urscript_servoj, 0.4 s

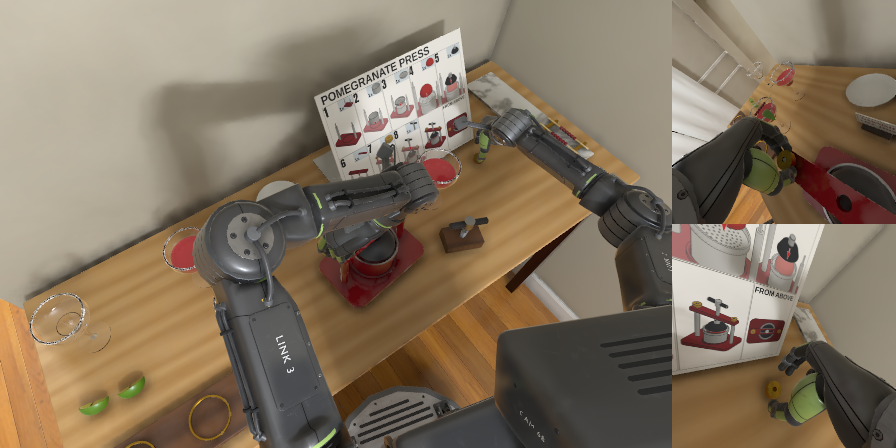R joints 64 41 -66 61 40 -62 56, 658 -391 51, 1 1 -100, 85 -52 0, 46, tips 15 16 124, 23 77 125, 6 78 126, -10 40 66, -21 39 59. L joints 112 6 -115 95 99 -102 161, 443 67 186, 0 -1 -100, -18 -98 1, 21, tips 16 -30 124, 24 -65 125, 6 -66 125, -10 -40 64, -21 -39 57. Torso joints 457. Base. Camera 96 190 915, 48 -15 -87, -33 -94 -2
servoj([1.1253, 0.7129, -1.1508, 1.0578, 0.6988, -1.0887, 0.9860]) # right
rq_move(133) # right
set_thumb([0.015, 0.016, 0.124]) # right
set_index([0.023, 0.077, 0.125]) # right
set_middle([0.006, 0.078, 0.126]) # right
set_ring([-0.010, 0.040, 0.066]) # right
set_little([-0.021, 0.039, 0.059]) # right
servoj([1.9618, 0.1105, -2.0042, 1.6587, 1.7328, -1.7776, 2.8025]) # left
rq_move(199) # left
set_thumb([0.016, -0.030, 0.124]) # left
set_index([0.024, -0.065, 0.125]) # left
set_middle([0.006, -0.066, 0.125]) # left
set_ring([-0.010, -0.040, 0.064]) # left
set_little([-0.021, -0.039, 0.057]) # left
set_torso([0.457])
set_base([0.000, 0.000, 0.0000])

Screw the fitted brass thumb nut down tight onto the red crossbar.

servoj([1.1266, 0.7089, -1.1513, 1.0512, 0.6991, -1.0876, 0.9836]) # right
set_middle([0.007, 0.078, 0.126]) # right
set_little([-0.021, 0.039, 0.058]) # right
servoj([2.0426, 0.2934, -2.0360, 2.0182, 1.3215, -1.4844, 2.2649]) # left
rq_move(241) # left
set_thumb([0.020, -0.069, 0.104]) # left
set_index([0.021, -0.044, 0.117]) # left
set_middle([0.005, -0.045, 0.115]) # left
set_ring([-0.010, -0.040, 0.059]) # left
set_little([-0.020, -0.040, 0.054]) # left
set_base([0.000, 0.000, 0.0001])
